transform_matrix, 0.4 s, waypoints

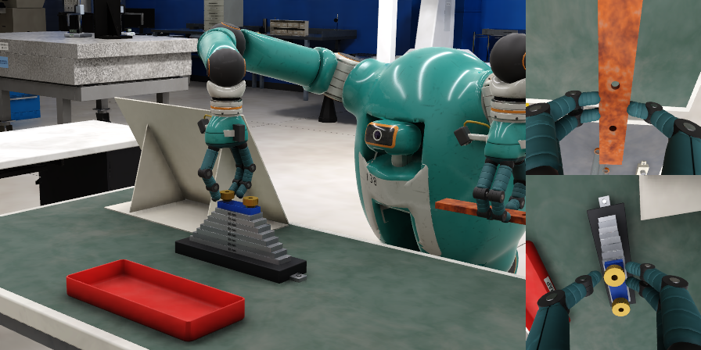R 540 -59 138, 0 0 -100, -100 -5 0, 32, tips 0 -25 146, 12 24 146, -12 24 147. L 435 483 184, 1 0 -100, -98 -18 -1, 29, tips 0 24 129, 12 -22 131, -12 -22 131. Base. Camera 1454 1155 499, -62 -75 -21, -77 64 1
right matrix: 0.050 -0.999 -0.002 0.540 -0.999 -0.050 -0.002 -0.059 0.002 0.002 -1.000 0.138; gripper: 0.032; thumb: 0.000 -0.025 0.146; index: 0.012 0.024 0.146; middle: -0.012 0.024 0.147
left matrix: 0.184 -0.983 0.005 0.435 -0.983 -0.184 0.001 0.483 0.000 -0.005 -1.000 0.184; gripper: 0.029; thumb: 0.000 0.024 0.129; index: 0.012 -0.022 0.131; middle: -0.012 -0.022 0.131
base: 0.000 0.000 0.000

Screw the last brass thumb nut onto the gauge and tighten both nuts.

right matrix: 0.852 -0.524 -0.004 0.539 -0.524 -0.852 -0.002 -0.057 -0.003 0.004 -1.000 0.138
left matrix: 0.185 -0.983 0.011 0.435 -0.983 -0.185 -0.003 0.483 0.005 -0.011 -1.000 0.186; gripper: 0.016; thumb: 0.000 0.002 0.113; index: 0.012 -0.003 0.121; middle: -0.012 -0.002 0.121
